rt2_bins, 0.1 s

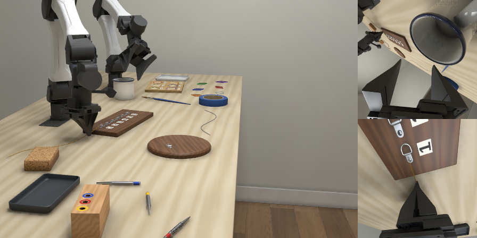R 232 -479 15, -2 -9 -100, 97 -24 0, 0. L 215 37 109, 33 -73 -60, 52 67 -52, 75. Camera 753 -1812 432, -18 95 -26, 98 19 1

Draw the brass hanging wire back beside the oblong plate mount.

0 128 128 128 128 128 128 255 128 128 128 128 128 128 0
